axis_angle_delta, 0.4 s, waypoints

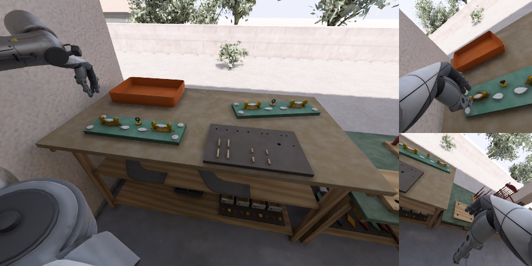R 501 -450 255, 0 0 -100, 100 0 0, 104, tips 9 -10 133, 25 112 135, 7 113 135, -11 113 131. L 429 692 224, 0 0 -100, -83 -56 0, 17, tips 16 -34 135, 26 -67 136, 7 -67 135, -11 -43 71. Base. Head 29 39. Camera 127 43 482, 68 38 -63, 49 -87 0

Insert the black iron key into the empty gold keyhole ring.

done
